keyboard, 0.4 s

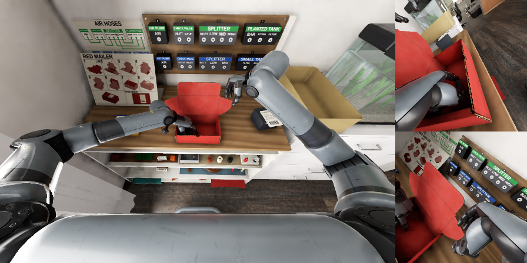R 149 394 455, -7 100 -1, -30 -1 96, 36, tips 17 21 124, 26 72 125, 6 73 125, -15 73 121. L -67 610 415, -4 100 -2, -96 -4 -28, 0, tips 36 -77 94, 30 -112 120, 6 -40 65, -13 -38 59. Base. Head 0 55. Camera 1424, 0 82 57, 100 0 0

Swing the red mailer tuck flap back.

R> d4 r24 w23 k1 e15 L> f1 index 0 2 0
